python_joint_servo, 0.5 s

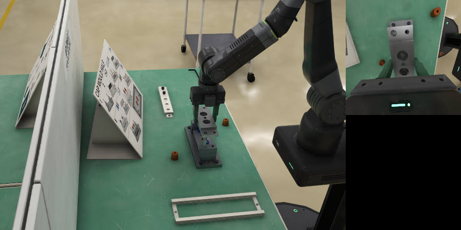R joints 2 29 102 0 49 88, 463 -79 127, 0 0 -100, -100 1 0, 56. Torso joints 444. Base. Camera 797 1026 917, -16 -81 -56, -99 17 4
arm.servo_j([0.036, 0.506, 1.775, 0.004, 0.860, 1.538])
arm.gripper.move(0.056)
torso.move(0.444)
base.move(0.000, 0.000, 0.000)

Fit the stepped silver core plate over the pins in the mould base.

arm.servo_j([0.035, 0.524, 1.781, 0.004, 0.836, 1.539])
arm.gripper.move(0.046)
